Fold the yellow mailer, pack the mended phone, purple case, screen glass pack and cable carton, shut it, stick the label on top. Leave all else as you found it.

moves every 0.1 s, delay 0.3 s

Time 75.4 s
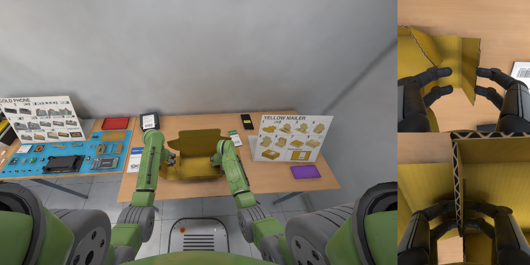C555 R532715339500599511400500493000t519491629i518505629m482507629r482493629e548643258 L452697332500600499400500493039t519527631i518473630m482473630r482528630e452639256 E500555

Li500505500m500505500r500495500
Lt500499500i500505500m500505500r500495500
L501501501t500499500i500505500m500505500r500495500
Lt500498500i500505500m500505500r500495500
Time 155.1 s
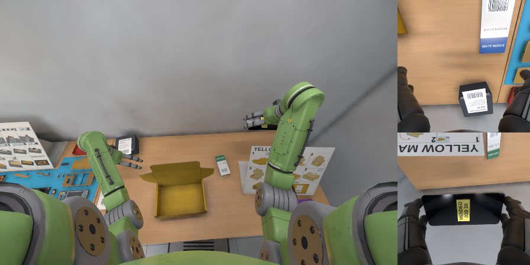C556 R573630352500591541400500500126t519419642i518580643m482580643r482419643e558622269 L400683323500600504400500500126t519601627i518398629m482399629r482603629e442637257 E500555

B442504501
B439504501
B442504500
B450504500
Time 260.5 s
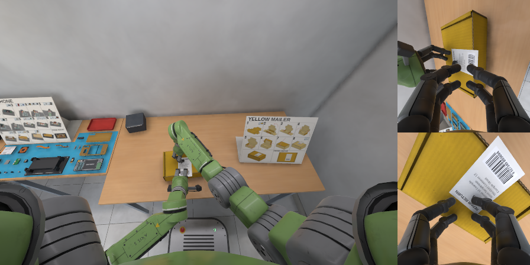C555 R479694343500600501434501425029t518477646i518523646m482523645r482478645e524621281 L481681310499571571501571429010t518513647i518487646m482487647r482513647e422630219 E500555

Ri500508502m500506502r500490503 L500501501
R505508498t500503501i500498501m500498501r500501502 L501503501t500505500i500496500m500496500r500504500
R505498498499502500500t500512500i500490500m500490500r500509501 L502508500500499500500t500510500i500490500m500490500r500510500
R507490498499500499500t500514499i500486499m500487500r500512500 L504512500500498500500t500511500i500489500m500488500r500512500
R511485499499494500500t500505498i500495498m500495498r500505498 L505514499500497500500t500508500m500491500r500509500
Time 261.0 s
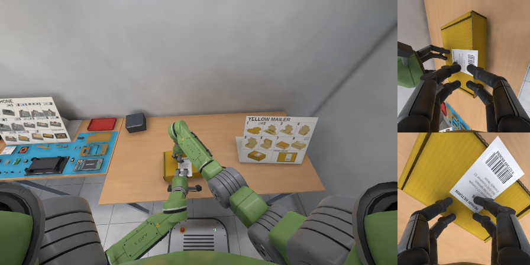C555 R479694343499600501434501425038t518472647i518527647m482525647r482476646e524621281 L481682310499571571501571429010t518513647i518487646m482487647r482513647e422630219 E500555

R516486497499485500500t500507498i500490497m500491497r500510497 L505513498501497500500
R523493495500476500500t500502500i500498500m500498500r500502500 L504513497500497501500i500498500
R528498494500469500500t500504501i500497501m500497501r500503501 L504513500500497500500
R530500494500467500500t500500501i500500501m500501500r500500501 L504514506500497500500
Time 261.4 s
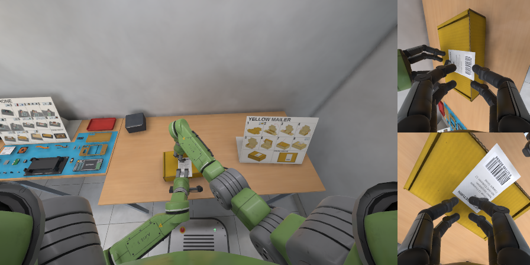C555 R481690342500600500436500423017t518484647i518517647m482516647r482485647e526621278 L482686309498571571503571429031t518524647i518477646m482477647r482523647e422631220 E500555

R529500494500467499500t500505499i500493498m500494498r500507498 L503515511500497500500
R527501495500466499500t500501500i500498500m500499500r500501500 L502515513500496500500
R522504496500471500500r500499500 L501512512500497500500
R514510497500484500500 L500505509
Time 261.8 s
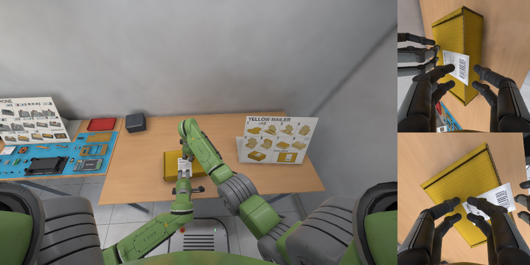C555 R491689340499600500471500404011t518487647i518514647m482513646r482488647e532621274 L483691311494570571506571430034t518525647i518475647m482475647r482525647e425634223 E500555

R507515498 L499499507
R502518498 L499496505
R500516499 L500496504t500495500i500504500m500504500r500495500
L500496501i500505500m500505500
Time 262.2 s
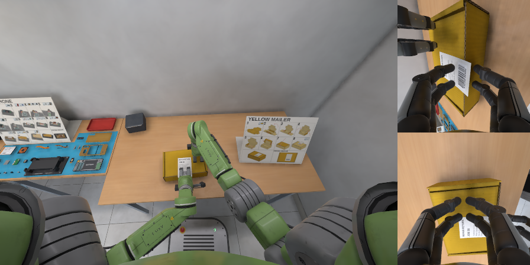C555 R500691339499600500509500400007t518488647i518511646m482512646r482489646e536622271 L483696316491571570508571430034t518525647i518475647m482475647r482525647e430636224 E500555

L501496499t500495500m500505500r500498500
R501510497t500497501 L501495499t500499500i500501500m500501500r500498500
Rr500498501 L501496499t500495498i500506498m500506498r500492498
Ri500501501 L500498499t500492498i500510497m500510497r500488497
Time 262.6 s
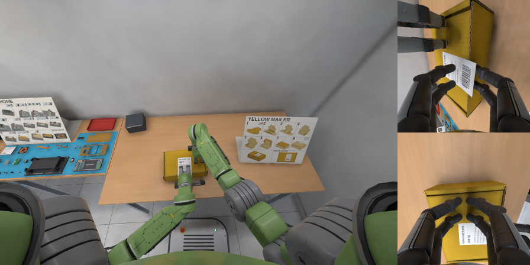C555 R500695340500600501509501400006t519490646i518512646m482512646r482489646e536624272 L483695318491571570508571430028t518522647i518478647m482477647r482523647e431636225 E500555

Rt500496502r500498502 L500498499t500492498i500510497m500510497r500489497
Rm500501501 Lt500497499i500504499m500504499r500494498
L500498501
Rt500495502r500497502 Lt500497500i500503500m500503500r500495499
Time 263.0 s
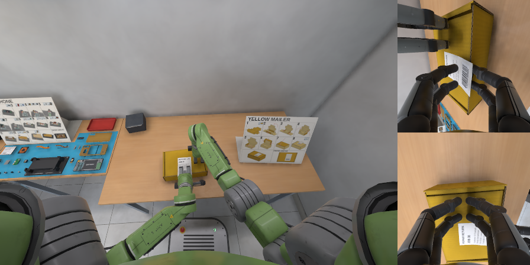C555 R500695340500600501509501400006t519490646i518511646m482512646r482489646e536624272 L483693317492570570508571430017t518517645i518484645m482484645r482518646e430636225 E500555

Rm500501501 Lt500503502i500495503m500495503r500504503
Lt500500502i500499503m500499503r500501503
Lt500498501i500500502m500500502r500500502
Rt499494503i500502502 Li500504500m500504500r500496500
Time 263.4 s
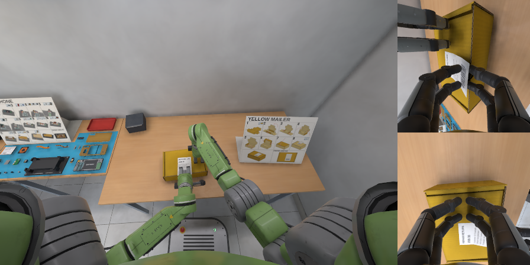C555 R500694340499600501509501400006t519490646i518511646m482512646r482489646e536624272 L483693317492570570508571430008t518513645i518489644m482488644r482511644e430636225 E500555

Rr500496503 Lt500495500i500505500m500505500r500495500
Lt500496500i500505500m500505500r500495500
Rt499493502m500502501 Lt500496500i500505500m500505500r500495500
Rt500493502i500503501 Lt500496500i500505500m500505500r500495500
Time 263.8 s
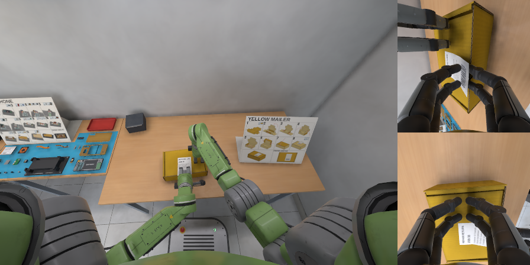C555 R500694340499600501509501400006t519490646i518511646m482511646r482489646e536624272 L483693317491570571508571430007t518511646i518488647m482488647r482511647e430636225 E500555

Rt500493503r500495502 Lt500498499i500504498m500504498r500496498
Lt500495497i500509495m500509495r500492495
L499500501t500492496i500513493m500513493r500488493
Ri500503501r500494502 Lt500492496i500512494
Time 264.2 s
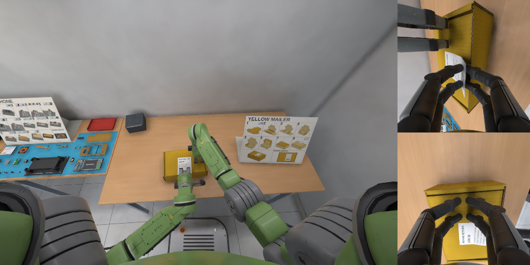C555 R500694340499600502508502400007t518488646i518511647m482512647r482489647e536624272 L483693317491570571508571430000t518507647i518492647m482492647r482507647e430636225 E500555

hold
hold
Rt500493503r500493502 L499494502i500511495
R501511496498500500500 L499488505
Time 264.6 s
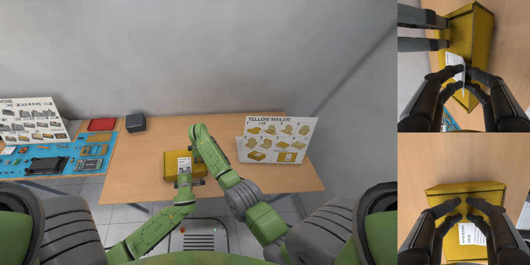C555 R500694340500600502509502400007t518489647i518512647m482512647r482489647e536624272 L483693317492570571509571430000t518506646i518493646m482493646r482506646e430636225 E500555

L499484507
Ri500503501 L499482508m500511495
Rt500492502 L498481510
Rr500493502 L498479510
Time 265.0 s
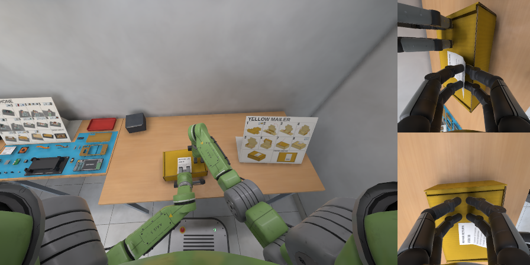C555 R500694340500600502509502400007t518489647i518512647m482512647r482489646e536624272 L483690318492570571508571430000t519506646i518494646m482493646r482505645e430635224 E500555

L499480512
Rt500493503 L499481514
L498481517
Rm500503501 L498483518
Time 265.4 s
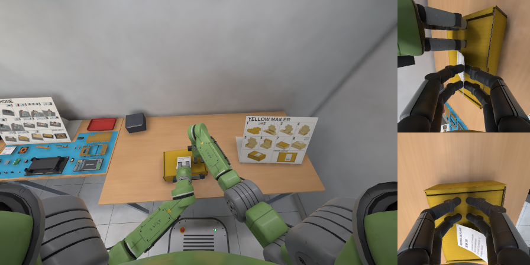C555 R500694340500600502509502400008t518488646i518512647m482511647r482488646e536624272 L482683322492570570509571430000t518506645i518494646m482493646r482505645e433635224 E500555

Rr500495503 L499489512
L500497505
hold
Ri500503501m500503501
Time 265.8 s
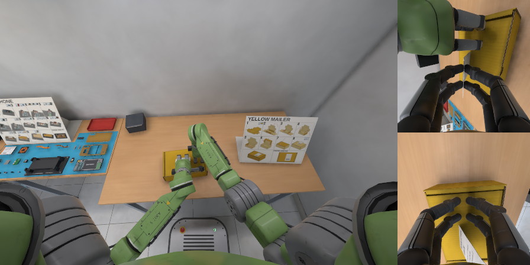C555 R500694340500600502509502400008t518488646i518512646m482511646r482487646e536624272 L482675328492570570508571430000t518506645i518494646m482493646r482505645e437635226 E500555

R502509497 L499501502
R504502500498503500500 L499504508500499500500
R507494504498507500500 L498508513500498500500r500490496
R507487508499509499500i500499500m500499500 L499512512
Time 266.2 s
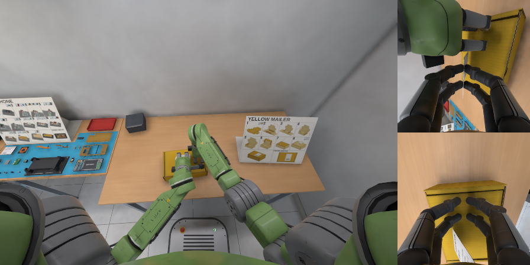C555 R500694340499600502509502400008t518488646i518512647m482512647r482488647e536624272 L482674329492570570508571430000t518506645i518494646m482493646r482505645e438635226 E500555

R503482509500510500500t500502499i500498499m500498499r500501499 L500515506
R495484507500517500500t500506498r500504498 L501517498
R487488506500525500500t500506498r500504498 L501518492
R480492506500530500500i500499500r500503499e488492513 L501518489
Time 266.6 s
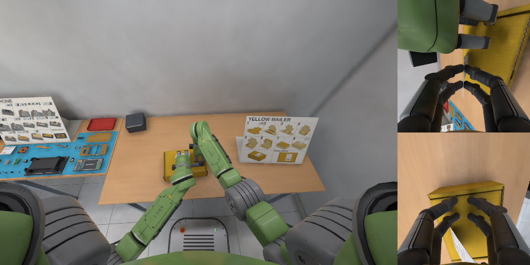C555 R502692341500600500501500400017t518481649i518514647m482514647r482483649e536622272 L481677332490571570510571430000t518506645i518494646m482493646r482505645e441636227 E500555

R476494505500530500500e487493513 L500519489e497498498
R473497502500526500500 L501516491
R471501499500521500500 L501514492
R470504497500518500500 L502508495
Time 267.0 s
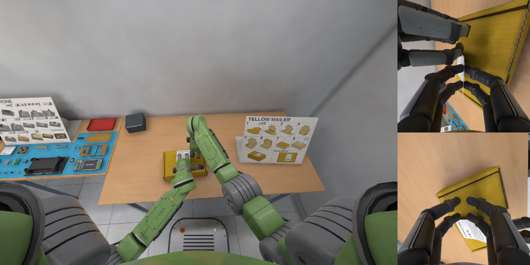C555 R497687344500600500470500405009t518487647i518513647m482512647r482487647e533621276 L481684331490570570510571430000t518506645i518494646m482493646r482505646e439637226 E500555

R472507495500517501500 L501503497
R479512495500511501500
R488517497
R495517498
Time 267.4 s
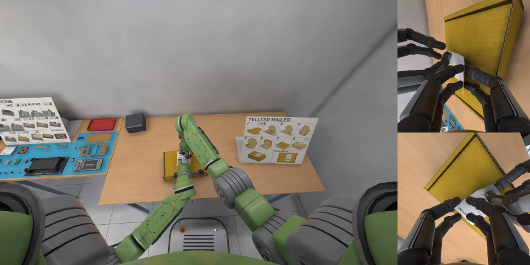C555 R486687344501600500441500419008t518488647i518512647m482512647r482488647e527620279 L481690328490570570510571430000t518506645i518494646m482493646r482505646e438637225 E500555

R499515498
R502515498
R503516497i500503502
R503516496i500505502
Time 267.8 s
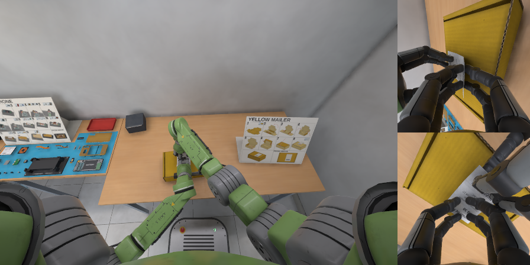C555 R479693344500600499433500426007t518488647i518511646m482512647r482488647e523621281 L481691327490570570510571430000t518506645i518494646m482494646r482506646e438637225 E500555

Ri500506503
Ri500507504
Ri500508504r500498501
Ri500509505m500500501
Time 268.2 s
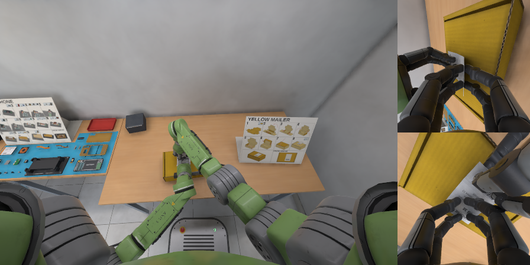C555 R478695345499600500433500426003t518488646i518508644m482512646r482489646e522621283 L481691328490570570510571430000t518506646i518494646m482494646r482506646e438637227 E500555

Ri500510505
Rr500497502 L500500501
Ri500512506
hold
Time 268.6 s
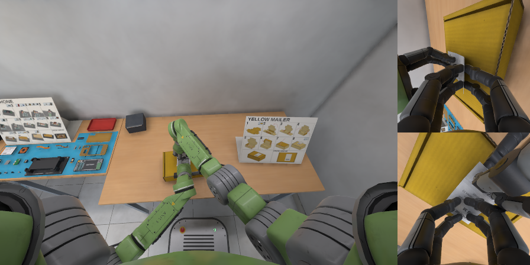C555 R478694345500600501433500426004t518488646i518508644m482512646r482489646e522621283 L481691328490570570510571430000t518506646i518494646m482494646r482506646e438637227 E500555

Ri500514506
Rm500500501r500496502 Lt500494497i500509496m500509496r500491496
R504516496i500515506 Lt500498499i500504498m500504498r500496498
R504517496i500516506 Lt500501500i500499500m500499500r500501500
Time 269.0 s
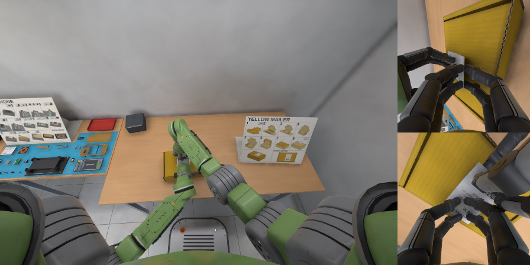C555 R478694345499600501433500426003t518488646i518508645m482512646r482489646e522621283 L481691329490570570510571430000t518506646i518494646m482494646r482506646e438637227 E500555

R504518496t500499501i500517507 Lt500501500r500501500
Ri500518507r500495503 Lt500501500i500498500m500497500r500501500
R503519496i500519507 Lt500501499i500497500m500496500r500501499
Rt500498501i500520506 Lt500502499i500496500m500494500r500502499
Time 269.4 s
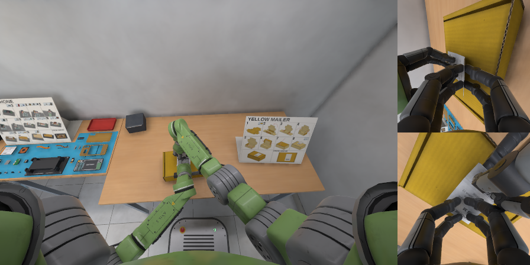C555 R478694345499600501433500426003t518488646i518508645m482512646r482489646e522621283 L481691329490570570510571430000t518507646i518494646m482494646r482507646e438637227 E500555

Ri500520506m500500501r500494503 L500498498m500493501
Ri500521506 L501497496
Ri500522506 L501497495t500499498m500493502r500499498
Rt500497501i500523507r500493503 L501497494t500498498m500494502
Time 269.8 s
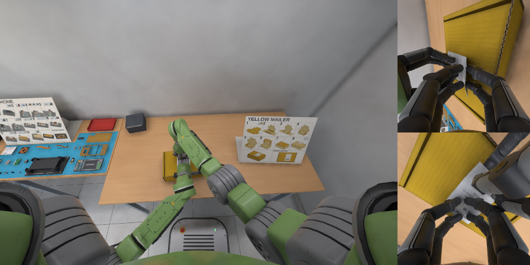C555 R478694346499600501433500426003t519489646i518508646m482512646r482490646e522621283 L481691329490570571510571430004t518511647i518491646m482494645r482511647e438637227 E500555

L501496493r500498498
Ri500524507r500492503 L501496492t500496498r500497497
Ri500525507 L501496491499501500500m500499500
L501496489t501495497m500502499r500496497
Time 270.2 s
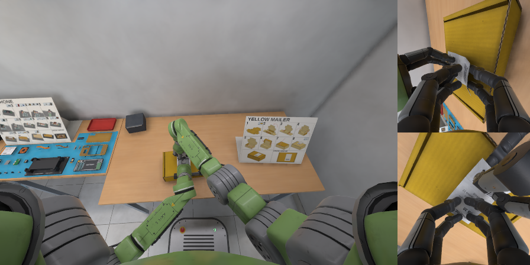C555 R478694345499600500433500426004t519489646i518509645m482512646r482490646e522621283 L481691327490570571510571431009t518514647i518489646m482488646r482513647e437637226 E500555

R504519495t499497501i500526508r500491504 L501496490499501500500m500503499r500497498
Ri500524507 Lt501498499i500499500r500502501
Ri500519505m500501502 Lt500502502m500501500
Ri500518504r500491503 Lt500503502i500499500
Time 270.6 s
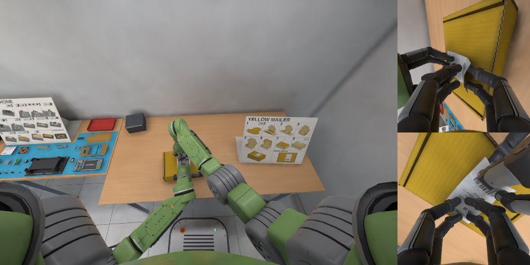C555 R478694345499600500433500425007t519489646i518512646m482512646r482490646e522621283 L481690325490570571509571430007t518512646i518489646m482486647r482510645e435636225 E500555

Ri500517504m500502501 Li500499501m500499501r500502501
Ri500516504m500503501 Lt500502501
hold
Ri500515504 L499501502
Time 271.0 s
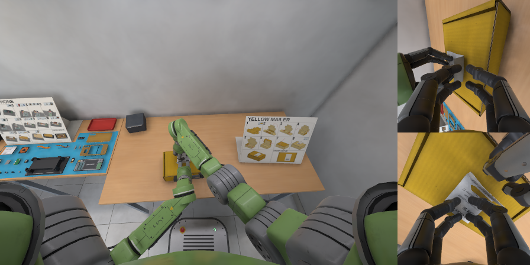C555 R478694346499600501433500425012t518487647i518516648m482510647r482489646e522621283 L482689324491570571508571430007t519511646i518488646m482488646r482512646e435636226 E500555

Ri500514504m500504501r500491503
Rt500499501i500513504 L500501502
Ri500512504
Ri500511504m500504501r500490504 L500501502
R505517496 Lt500504500i500495500m500496500r500504500
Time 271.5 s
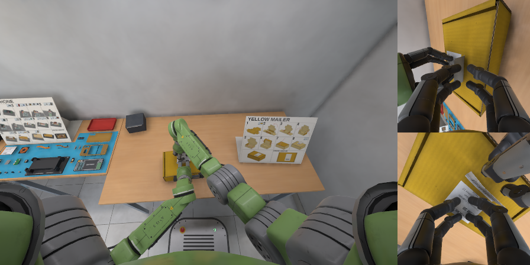C555 R478694346499600501433500426012t518487647i518516648m482511647r482488646e522621283 L482689324491570570508571430010t519513647i518487647m482487647r482513646e435636225 E500555

R505511496i500510504m500504501 L500499502t500507500i500493500m500493500r500507500
R505504497i500509504 L500497502
R505498499t501499501i500508503 L500496502500499500500
R504495502t500501500i500507502m500499500 L501497501
R502495507t500501499i500503500m500498499 L501496500500499500500
R500499509t500501499i500493497m500497499r500500499 L501497501
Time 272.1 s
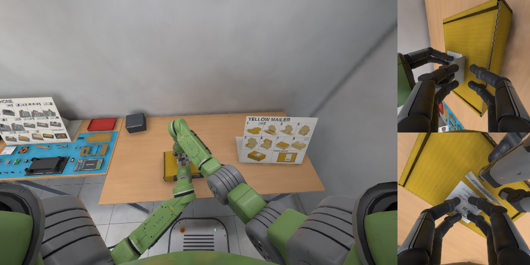C555 R478694345499600500433500425014t518487647i518517649m482514647r482487647e523621282 L482689324491571570508571430021t519519647i518482647m482482647r482518646e435636225 E500555

R500506506i500490496r500507497 L500498504
R500513502r500508497 L499499508
R500516500i500495498r500506498 L499500509
R501518497r500504500 L500501508
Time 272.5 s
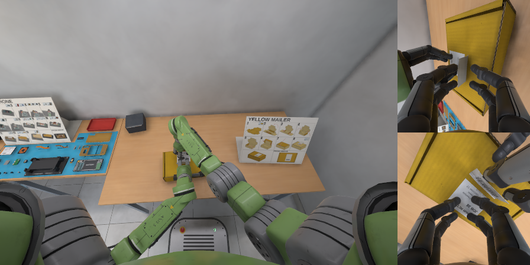C555 R479693347500600500433500426017t518488647i518521650m482513647r482480650e522619284 L482687324490571570509571430023t519520647i518481647m482480647r482520646e436636225 E500555

Ri500499500r500501500 L499504507
R502518496t500503499i500495498m500496498r500505498 L498506507
Rt500506498i500490497m500491497r500510497 L498507507
Rt500509497i500487495m500488495r500512495 L499507506
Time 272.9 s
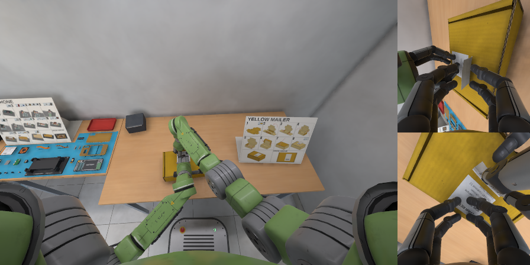C555 R478695350499600501433500426009t519488646i518513646m482512646r482487646e521620287 L481687329490570570509571430023t519520647i518481647m482480647r482520646e438637227 E500555

Rm500491497
Rt499504500r500506498
Lt500498500i500503500m500503500r500499500
Lt500495500i500506500m500506500r500495500
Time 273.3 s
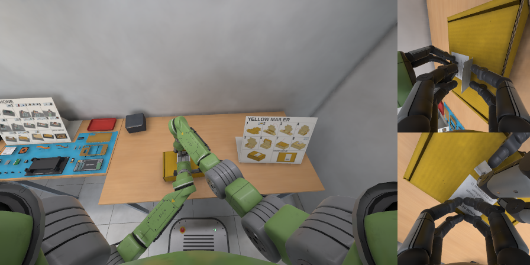C555 R478695350500600501433501426000t519493643i518506644m482506643r482493644e521620287 L481689331490571570509571430023t519520647i518481647m482480647r482520646e439637227 E500555

Ri500495498m500495498
Rt500503500r500505498 Lt500495500i500506500m500506500r500495500
Rt500502500i500496499m500496499 Lt500495500i500506500m500506500r500495500
Rr500504499 Lt500495500i500506500m500506500r500495500
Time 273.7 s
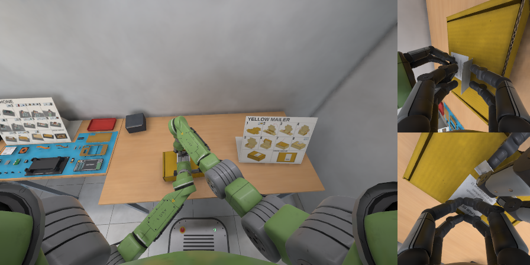C555 R478695350500600501433501425000t519493643i518505643m482505643r482493643e520619287 L481690331490570570509571430019t519518647i518483647m482482647r482518646e439637227 E500555

Lt500495500i500506499m500506499r500495500
Lt500495500i500506499m500506499r500495500
Lt500495500m500505500r500495500
Lt500498499i500502499m500501499r500499499
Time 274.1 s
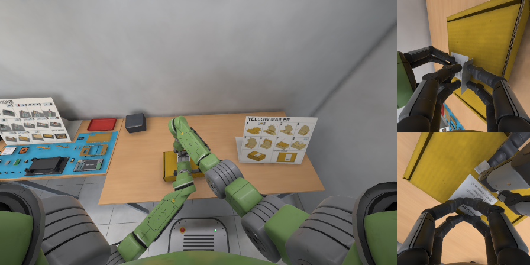C555 R478695350500600501433501425000t519493643i518505643m482505643r482493643e520619287 L481690331490571570509571430006t519511647i518490647m482489647r482512647e439637227 E500555

Lt500496498i500507497m500506497r500494497
Lt499493496i500512494m500511494r500489495
Lt500491495i500514493m500512494r500486493
Lr500486494
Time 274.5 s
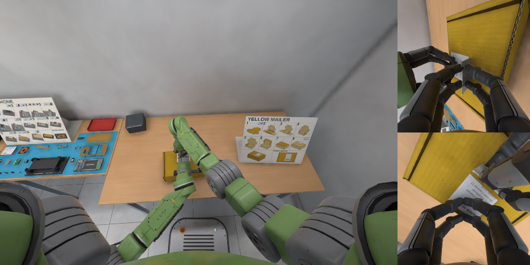C555 R478695350500600502433501425000t519493643i518505643m482505643r482493643e521620287 L481690331490571570509571430001t519508647i518492647m482493647r482510647e439637227 E500555

Lt500491496
hold
Li500511495
hold
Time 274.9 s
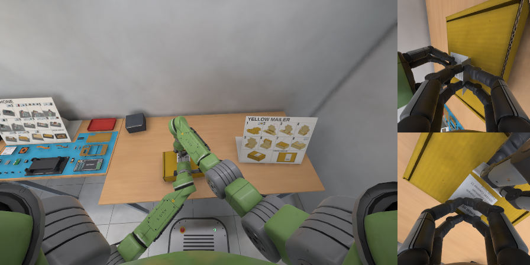C555 R478695350500600501433501425000t519493643i518505643m482505643r482493643e521620287 L481690331490571570509571430000t519508646i518494646m482495646r482509646e439637227 E500555

hold
L500497500
L500494499
L500493499
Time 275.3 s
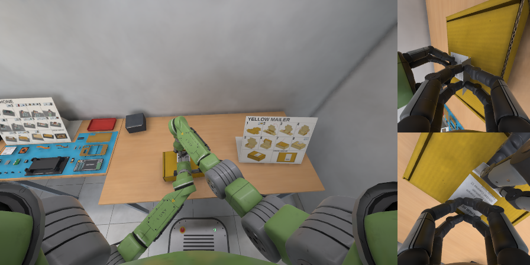C555 R478695350500600501433501425000t519493643i518505643m482505643r482493643e521620287 L481690331490571570509571430000t519508646i518494646m482495645r482509646e439637227 E500555

Ri500497499m500497499 L500493498m500509496r500486493
Rm500496498r500505498 L500493497
Rt500503500i500496499m500495498 L500493497
Ri500495499r500506498
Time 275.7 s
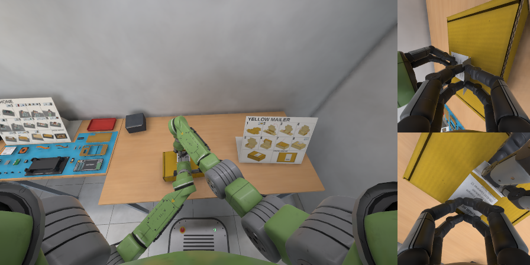C555 R478695350500600501433501426000t519493643i518505643m482505643r482493644e521619286 L481689330490571570509570430000t519508647i518495646m482496645r482510647e439637227 E500555

L500494498
hold
hold
hold
